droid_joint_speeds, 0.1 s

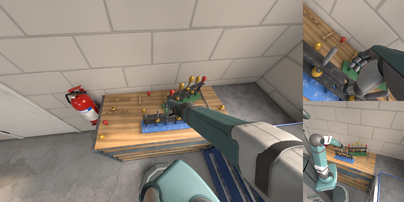R joints -63 5 130 7 3, 255 417 208, -3 3 -100, 50 87 1, 43, tips 15 18 124, 24 76 125, 6 76 126. Torso joints 651. Base. Head 53 54. Camera -17 232 763, 35 47 -81, 80 -60 0

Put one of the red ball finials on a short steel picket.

[0.00, -0.07, -0.04, 0.11, 0.00, 0.54, -0.001, -0.015, 0.000, 0.000, 0.010, 0.000, 0.000, 0.000, 0.000, 0.001, 0.000, 0.000, 0.00, 0.00, 0.00]
